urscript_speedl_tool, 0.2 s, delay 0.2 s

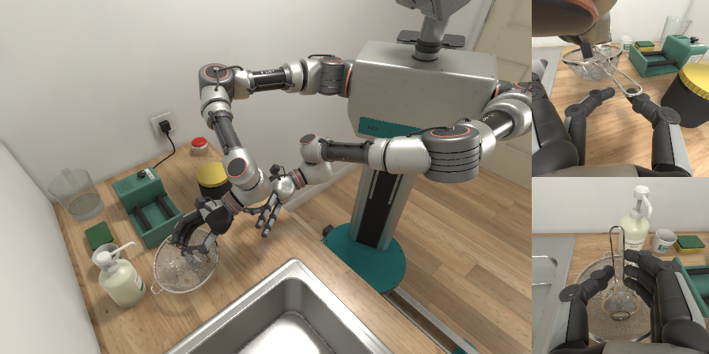R -238 629 430, -78 44 -45, -55 -14 83, 12, tips 0 -17 145, 23 13 146, 0 12 145, -23 11 146. L -87 648 574, -91 28 -32, -33 0 94, 14, tips 0 16 145, 23 -102 129, 0 -15 147, -23 -103 129. Base. Camera 769, -3 68 73, 100 5 0

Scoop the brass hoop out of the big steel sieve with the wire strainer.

speedl(in_tool([-0.001, 0.000, 0.000, 0.01, -0.06, 0.00]), a=5) # right
rq_move(255) # right
set_thumb([0.000, -0.010, 0.005]) # right
set_index([0.000, 0.005, 0.000]) # right
set_middle([0.000, 0.005, 0.000]) # right
set_ring([0.000, 0.005, 0.000]) # right
speedl(in_tool([0.000, 0.000, 0.000, 0.00, 0.00, 0.00]), a=5) # left
rq_move(228) # left
set_thumb([0.000, 0.000, 0.000]) # left
set_index([0.000, 0.000, 0.000]) # left
set_middle([0.000, 0.000, 0.000]) # left
set_ring([0.000, 0.000, 0.000]) # left
set_base([0.000, 0.000, 0.00])
